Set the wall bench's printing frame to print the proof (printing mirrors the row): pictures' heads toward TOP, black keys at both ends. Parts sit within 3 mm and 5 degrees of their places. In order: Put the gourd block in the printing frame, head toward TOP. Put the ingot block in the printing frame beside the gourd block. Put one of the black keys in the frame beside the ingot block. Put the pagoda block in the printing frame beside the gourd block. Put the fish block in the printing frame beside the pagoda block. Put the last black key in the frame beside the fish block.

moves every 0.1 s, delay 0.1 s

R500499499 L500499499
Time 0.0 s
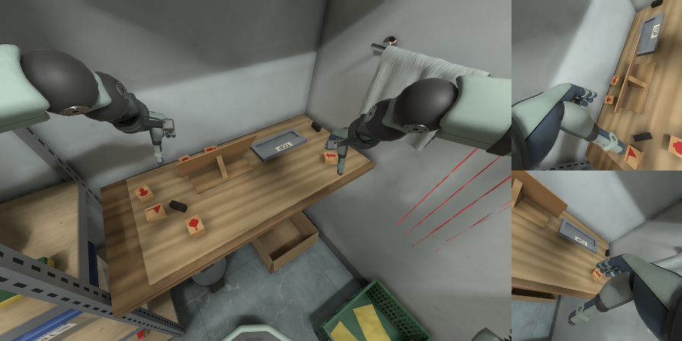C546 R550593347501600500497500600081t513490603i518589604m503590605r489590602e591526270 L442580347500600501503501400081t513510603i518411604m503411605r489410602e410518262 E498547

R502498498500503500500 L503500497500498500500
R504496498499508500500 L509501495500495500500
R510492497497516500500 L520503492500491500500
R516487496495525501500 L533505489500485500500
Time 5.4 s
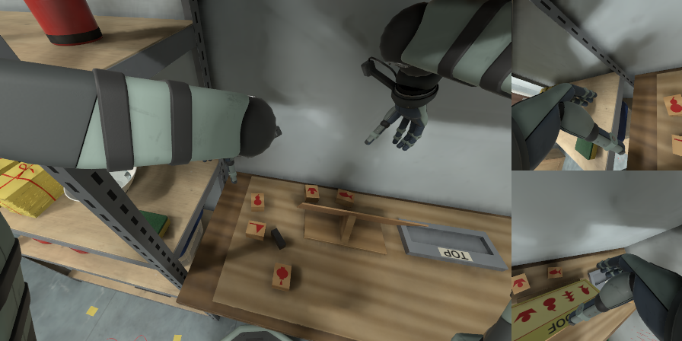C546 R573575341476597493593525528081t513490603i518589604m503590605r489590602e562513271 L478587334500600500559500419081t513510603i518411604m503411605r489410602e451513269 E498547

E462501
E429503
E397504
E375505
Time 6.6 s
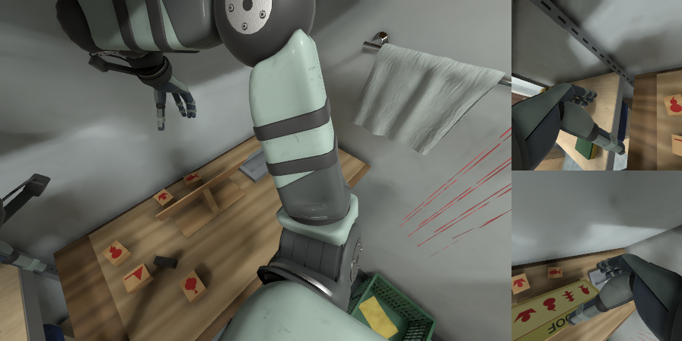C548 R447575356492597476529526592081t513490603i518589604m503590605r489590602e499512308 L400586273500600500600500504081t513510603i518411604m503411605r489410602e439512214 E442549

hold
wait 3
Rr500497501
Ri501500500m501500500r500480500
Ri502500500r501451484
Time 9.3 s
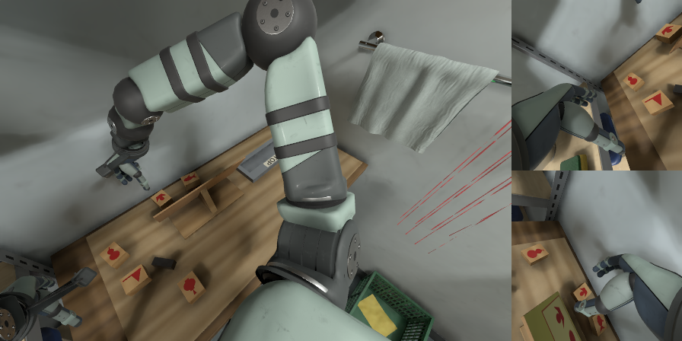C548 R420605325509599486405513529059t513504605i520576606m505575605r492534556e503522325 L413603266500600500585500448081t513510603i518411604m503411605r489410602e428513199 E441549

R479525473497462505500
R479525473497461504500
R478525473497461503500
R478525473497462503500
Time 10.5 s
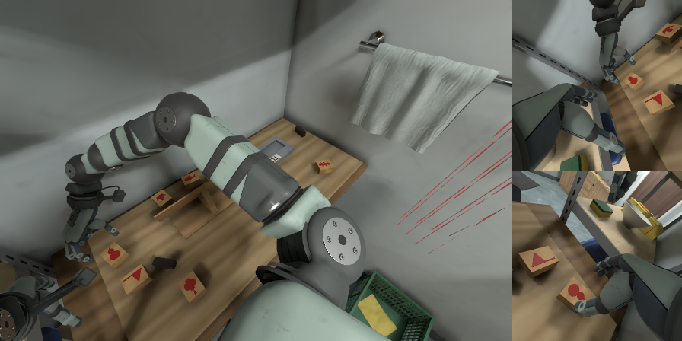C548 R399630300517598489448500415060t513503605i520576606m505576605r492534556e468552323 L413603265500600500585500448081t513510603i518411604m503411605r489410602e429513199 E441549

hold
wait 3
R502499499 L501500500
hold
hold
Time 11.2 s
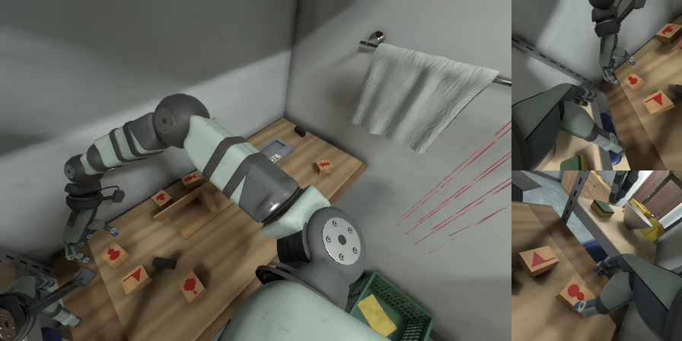C548 R399630300517598489448500415060t513503605i520576606m505576605r492534556e467552323 L413604266500600500585500448081t513510603i518411604m503411605r489410602e429513200 E441549

R501506500500501500500
R501515500500502500500
R500524499501503500500
R500529499
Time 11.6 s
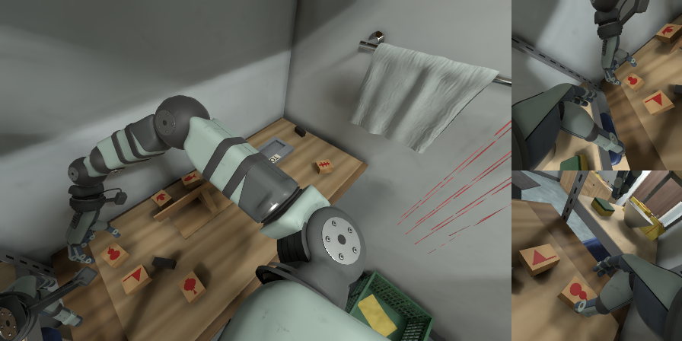C548 R399633300517598489447500415060t513503605i520576606m505576605r492534556e467554323 L413604266500600500585500448081t513510603i518411604m503411605r489410602e429513200 E441549

R501526499500501500500
R501518499
R501508499
L502499499
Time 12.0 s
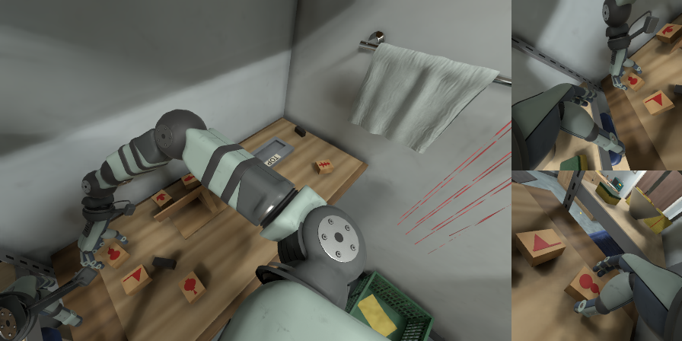C548 R399644300517598489445500416060t513503605i520576606m505576605r492534556e464561323 L413604266500600500585500448081t513510603i518411604m503411605r489410602e429513200 E441549

hold
hold
Rt500501500i500499500m500498500
Rt500504500i500496500m500495500
hold
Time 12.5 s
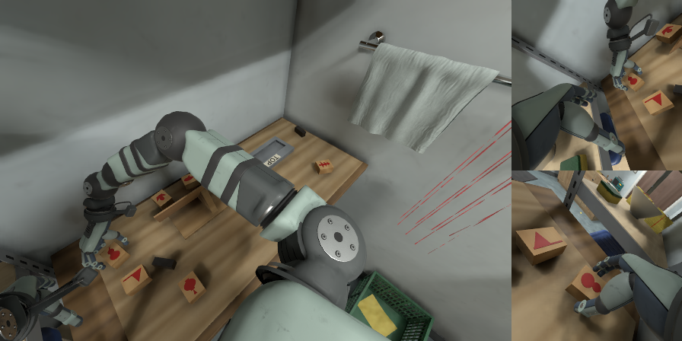C548 R399644300517598489445500416059t513504605i520575606m505575605r492534556e464561323 L413603266500600500585500448081t513510603i518411604m503411605r489410602e429513200 E441549

Rt500504500i500496500m500495500
Rt500504500i500496500m500495500
Rt500504500i500496500m500495500
Rt500504500i500495500m500495500
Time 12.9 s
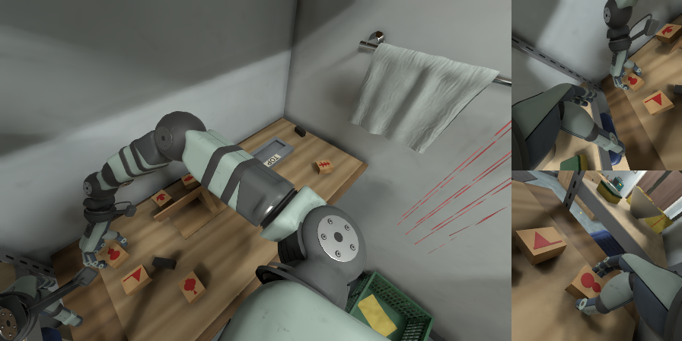C548 R399644300517598489445500416048t513508605i520570606m505568605r492534556e464561323 L413604266500600500585500448081t513510603i518411604m503411605r489410602e429513200 E441549

Rt500504500i500495500m500495500
Rt500504500i500495500m500495500
Rt500499500i500495500m500500499
Rt500504499i500498499m500498499
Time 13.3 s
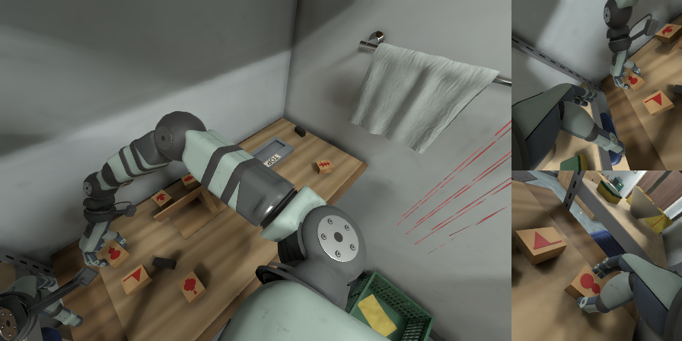C548 R399644300517598489445500416042t513511605i520565606m505564606r492534556e464561323 L413604266500600500585500448081t513510603i518411604m503411605r489410602e429513200 E441549

Rt500515498i500494499m500494498r500500498
Rt501525495i499490498m500489497
Rt502527494i499488498m499487497r500500497
R501498499i499486497m499486496
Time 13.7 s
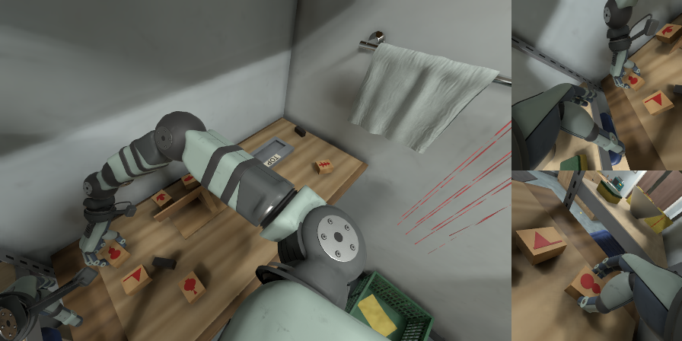C548 R399644300517598489445500416039t512512604i520564605m506564605r492534554e464561323 L413604266500600500585500448081t513510603i518411604m503411605r489410602e429513200 E441549

R501491499r500500498
R502480500500501500500r500500498
R504465504500506500500t503527493r500500498
R508455509500512500500e524469512
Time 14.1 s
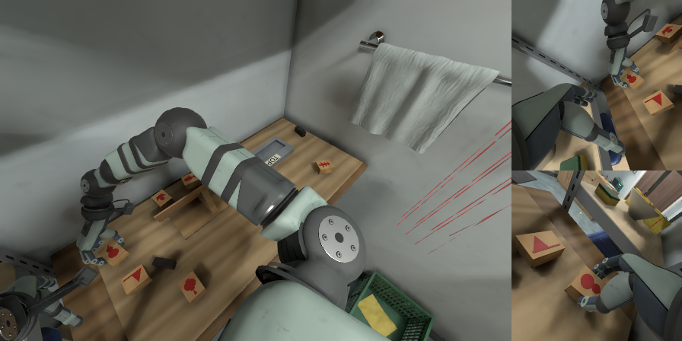C548 R399640300517598489445500417039t512512605i520563605m505563605r492534552e466558323 L413604266500600500585500448081t513510603i518411604m503411605r489410602e429513200 E441549

R516463518500524500500r500500498
R523478527500536500500
R526486532500541500500
R526488532500542500500i498487497r500501498
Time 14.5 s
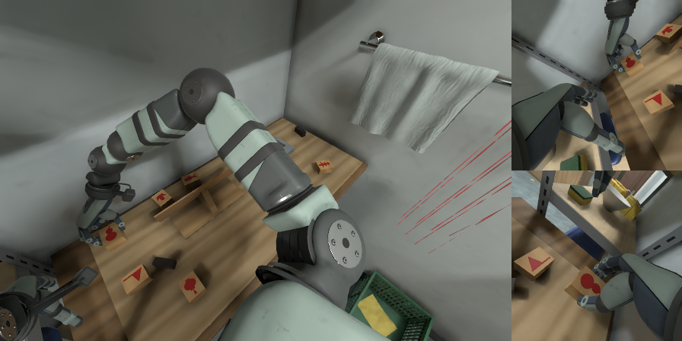C548 R407625309510598483415500448038t513512604i520563605m505563605r492534549e486541333 L413603266500600500585500448081t513510603i518411604m503411605r489410602e429513200 E441549

R525489531500542500500
R525489530500542500500
R525488530500542500500e533488504
R525488530500542500500r500501499e526488499
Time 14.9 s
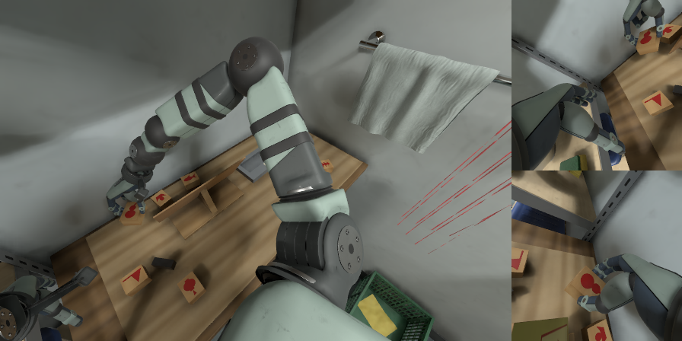C548 R417620323498598480400500510038t513513604i519564605m505563605r492535548e504534336 L413603266500600500585500448081t513510603i518411604m503411605r489410602e429513199 E441549

R525489530500543499500e517486494
R525489530500543499500e508484489
R524488529500542500500
R524488528500542500500
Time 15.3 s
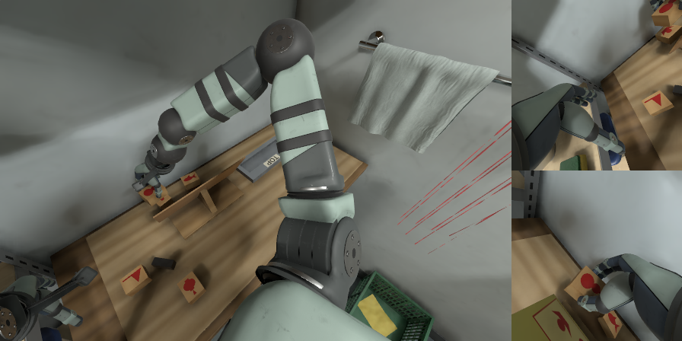C548 R428616337487598485426500568038t513513604i519564605m505563605r491536547e510528332 L413603266500600500585500448081t513510603i518411604m503411605r489410602e428513200 E441549

R524488528500542499500
R524489529500542499500
R526490531500543499500
R530493532500542499500
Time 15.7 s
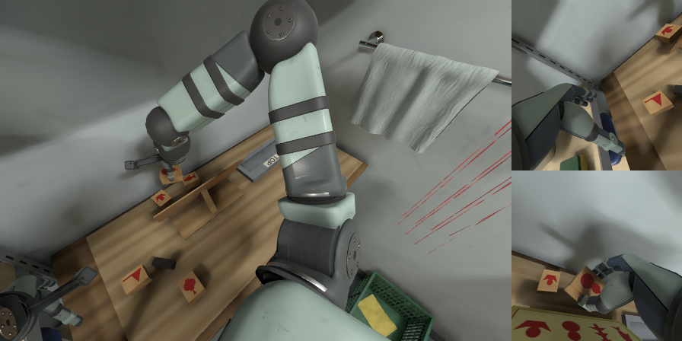C548 R438612349481598494473501596038t513513604i519564605m505563605r491536547e506522327 L413604266500600500585500448081t513510603i518411604m503411605r489410602e429513200 E441549

R537500534500537500500
R543507536501530500500t501526494m500486496
R547513535501522500500
R548517533500516500500e519514520
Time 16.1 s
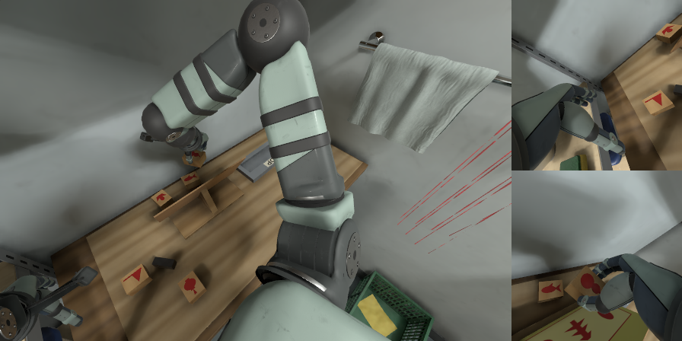C548 R454611365481598506528500596038t513512604i519564605m505563605r491536547e504522326 L413604266500600500585500448081t513510603i518411604m503411605r489410602e429513200 E441549

R548519532500513500500e523516522
R549520532500512500500e524517520
R548520531501511500500e524517517
R548520530501510499500e524518515
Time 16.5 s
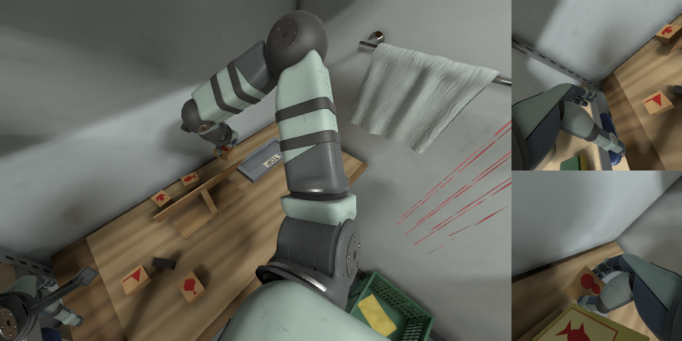C548 R475620379482598509549501587039t513512605i519563605m505563605r491536547e515529334 L413604266500600500585500448081t513510603i518411604m503411605r489410602e428513200 E441549

R548519530500510500500
R547519531500511500500
R546519530501511500500
R542518527501509500500
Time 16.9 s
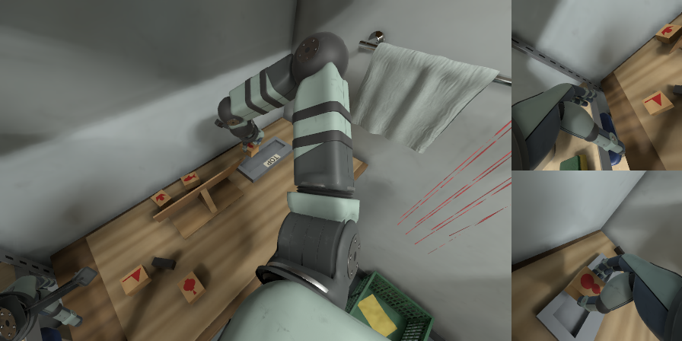C548 R498631395485598512564501577039t513512605i519563605m505563605r491536547e528539341 L413603266500600500585500448081t513510603i518411604m503411605r489410602e428513199 E441549

R531512519501507500500
R520506511
R509502504500502500500
R503499500
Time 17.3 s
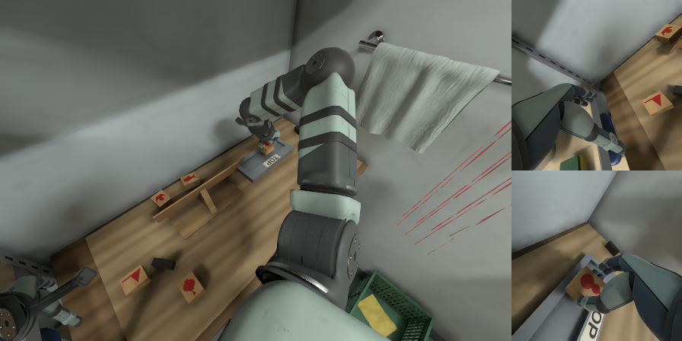C548 R510636402486598514570500572039t513512605i519563605m505563605r491536547e531542342 L412603265500600500585500448081t513510603i518411604m503411605r489410602e428513199 E441549

hold
hold
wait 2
R500499498
R499498497
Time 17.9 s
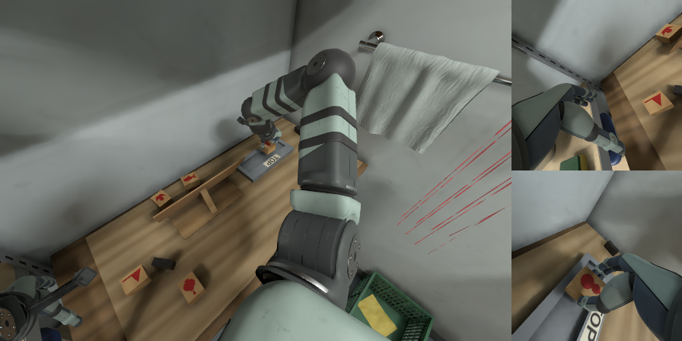C548 R511636403486598514571500571039t513512605i519563605m505563605r491536547e532543343 L412603265500600500585500448081t513510603i518411604m503411605r489410602e428513199 E441549

hold
hold
hold
R503501498500499498500
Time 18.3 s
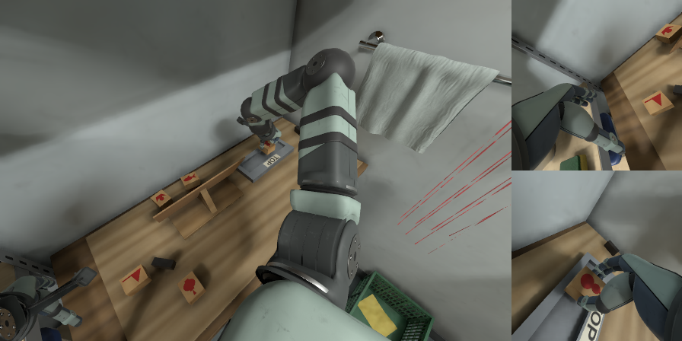C548 R510636402486598514571500571039t513512605i519563605m505563605r491536547e531542343 L413603265500600500585500448081t513510603i518411604m503411605r489410602e428513199 E441549

R505503498499498497500
R504503498499498498500
R501502498
R500504498
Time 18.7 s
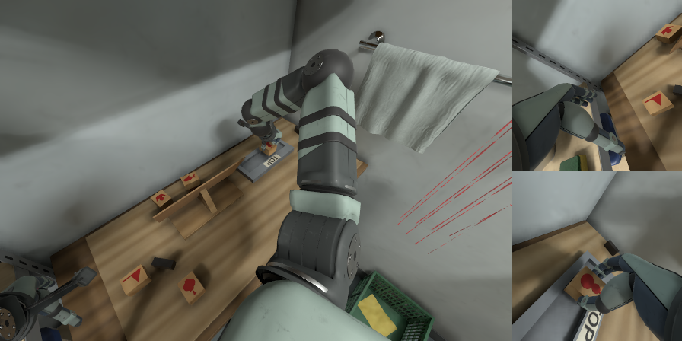C548 R512638402488599512569499573039t513512605i519563605m505563605r491536547e531543343 L412603265500600500585500448081t513510603i518411604m503411605r489410602e428513199 E441549

R500507499
R501508499
R500507499
R500506498
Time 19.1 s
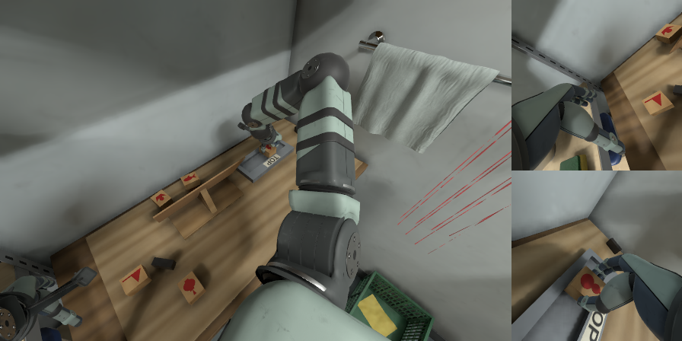C548 R512641402488599512569499573039t513512605i519563605m505563605r491536547e530545344 L412603265500600500585500448081t513510603i518411604m503411605r489410602e428513199 E441549

R500504498
hold
R501500499
hold
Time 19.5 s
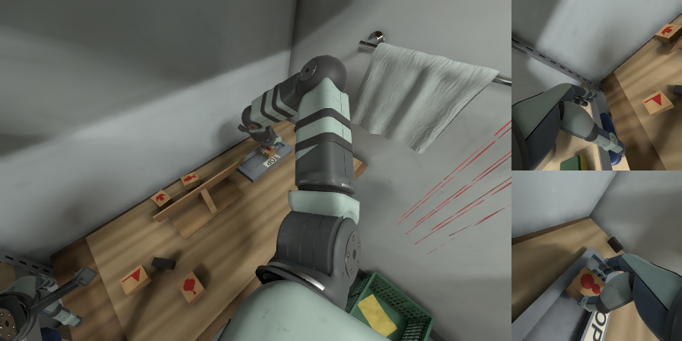C548 R511643402488599512569499573039t513512605i519563605m505563605r491536547e530546345 L412603266500600500585500448081t513510603i518411604m503411605r489410602e428513199 E441549

hold
Rt500520496i500491499m500490497
Rt500507499i500497500m500496499
Rt500499500i500501500m500501500
hold
Ri500501500m500501500
Rt500500499i500501500m500501500
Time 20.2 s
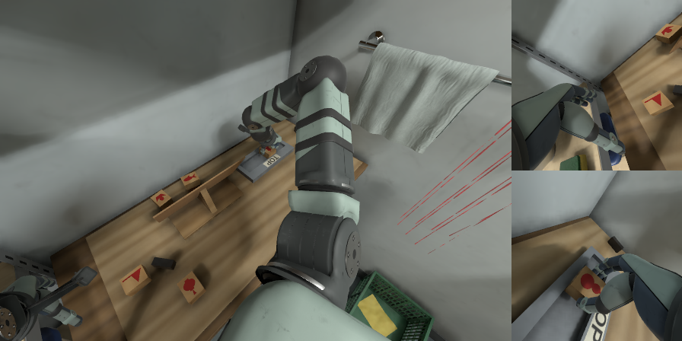C548 R512643402488599512569499572043t513510605i520565605m505564605r491536547e530546345 L413604266500600500585500448081t513510603i518411604m503411605r489410602e428513199 E441549

R500499498t500498500i500503500m500503500
Rt500495500i500506500m500506500r500499502
Rt500493500i500509500m500509500r500499504
Rt500492500i500511500m500511500r500500505
Rt500491500i500511500m500511500r500499505
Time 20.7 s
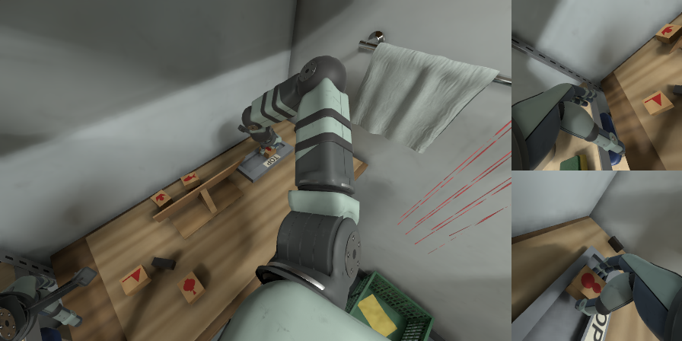C548 R512643402488599512569499572053t513505604i520571605m505570605r492535549e530546345 L413603265500600500585500448081t513510603i518411604m503411605r489410602e428513199 E441549

Rr500499504
Rt500497500m500504500r500499503
hold
R501497499r500500501
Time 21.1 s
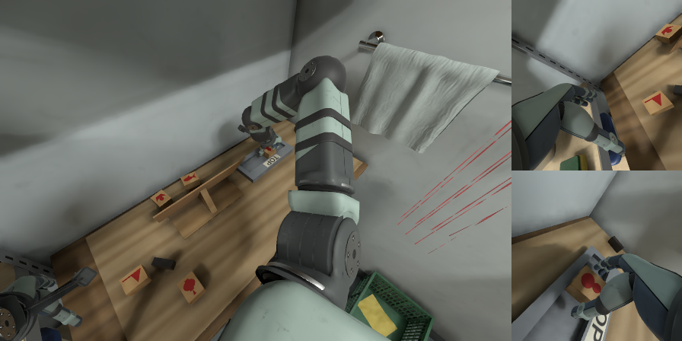C548 R512643402488599512569499573072t513497604i520581605m505581605r492534554e530546345 L412603265500600500585500448081t513510603i518411604m503411605r489410602e428513199 E441549

R501490499
R499482497500499500500
R492470492499496499500e505484491
R483464487498491498500
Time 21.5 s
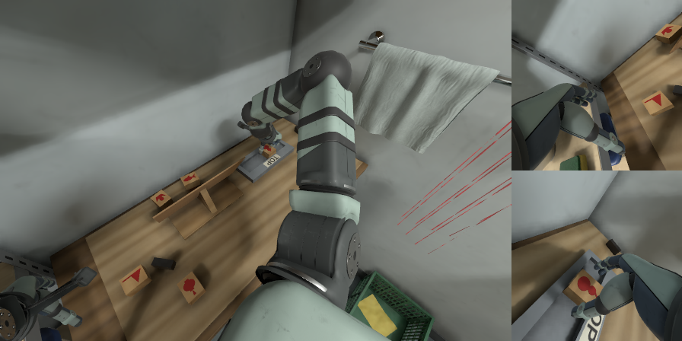C548 R510636401488599511567499574072t513497604i520582605m505581605r492534555e531541342 L412603265500600500585500448081t513510603i518411604m503411605r489410602e428513199 E441549

R468475478498484497500
R456490470498478496500
R451499467497475495500
R450501467497475494500
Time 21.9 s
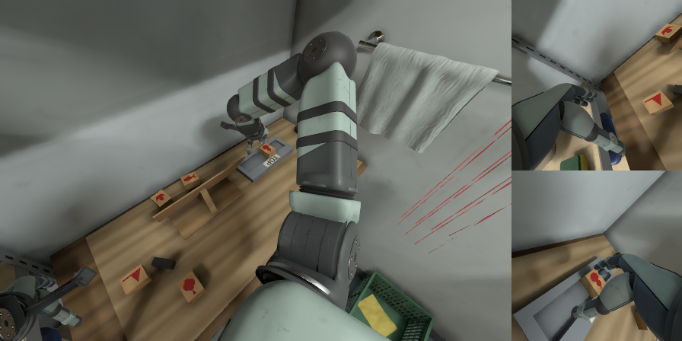C548 R495629392491599506546499589072t513497604i520582605m505581605r492534555e528535339 L412603266500600500585500448081t513510603i518411604m503411605r489410602e428513199 E441549

R450501467498475494500
R450500466499474495500
R451500466499475495500e471496494
R450500466499475495500e468498493
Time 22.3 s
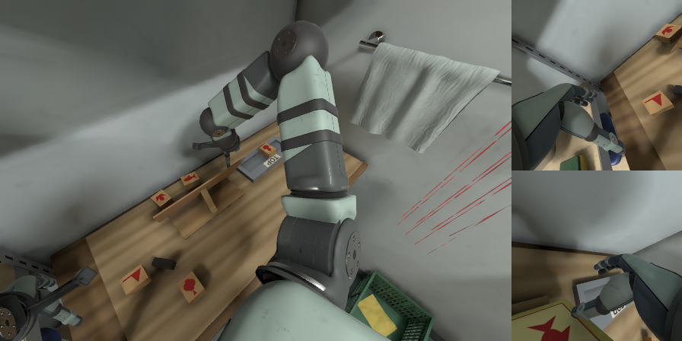C548 R471630376500600501504499600072t513497604i520582605m505581605r492534555e512531336 L413603266500600500585500448081t513510603i518411604m503411605r489410602e429513199 E441549

R450500466500475495500e466498490
R450500466501475495500e465498487
R451500466502475495500e466500486
R451500465502475495500
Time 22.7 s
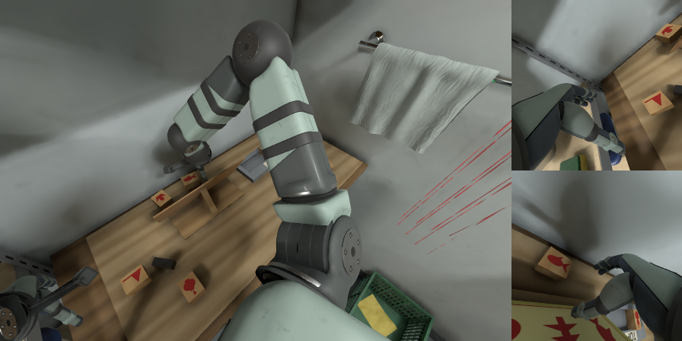C548 R449630362508600504466499594072t513497604i520582605m505581605r492534555e497530330 L413604266500600500585500448081t513510603i518411604m503411605r489410602e429513200 E441549

R451500465502474495500
R452500466503475495500
R456500469503478496500
R463500473502481497500
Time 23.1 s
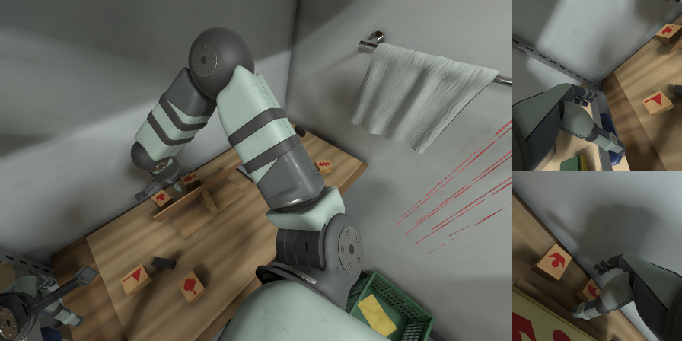C548 R428631348513599511434500575072t513497604i520582605m505581605r492534555e483531323 L413603266500600500585500448081t513510603i518411604m503411605r489410602e429513200 E441549

R474500480502486498500
R485500488502491499500
R493499495
hold
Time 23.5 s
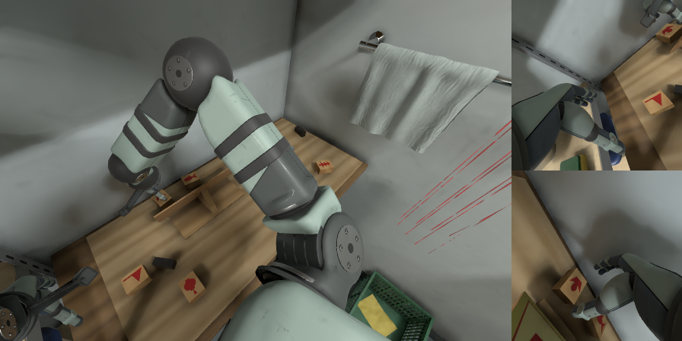C548 R420631343513598516424500564072t513497604i520582605m505581605r492534555e479532319 L413604266500600500585500448081t513510603i518411604m503411605r489410602e429513200 E441549

hold
hold
hold
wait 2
R502499500
